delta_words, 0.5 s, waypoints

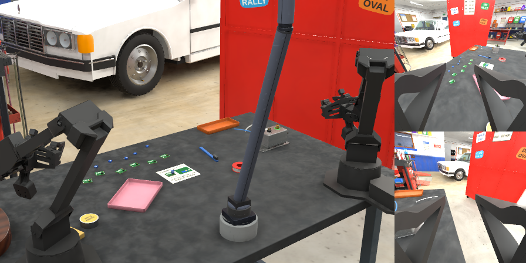R 461 614 1791, -30 11 95, 94 -14 31, 46. L -386 564 1312, 38 13 92, 92 7 -39, 44. Camera 783, 0 38 93, 100 1 0

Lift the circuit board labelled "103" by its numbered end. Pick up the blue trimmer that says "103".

R left 81 up 16 away 23 tipaway 2 ccw 22 tipright 13 close 16 L right 27 down 34 away 8 cw 23 tipleft 36 close 2
